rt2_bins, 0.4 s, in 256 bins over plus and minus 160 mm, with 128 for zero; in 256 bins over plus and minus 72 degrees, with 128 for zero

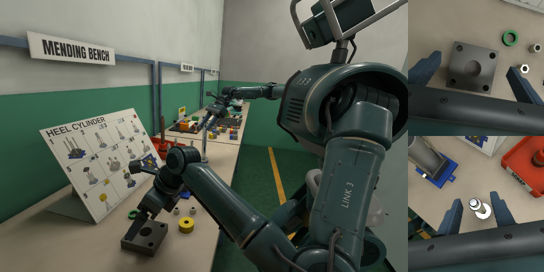R 459 -222 193, 44 46 -77, 72 -69 0, 46. L 488 299 69, 50 -1 -87, 0 -100 0, 107. Base. Camera 255 674 430, 22 -93 -30, -97 -24 5

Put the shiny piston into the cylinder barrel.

0 128 128 114 128 128 128 149 128 128 128 128 128 128 6 128 128 128
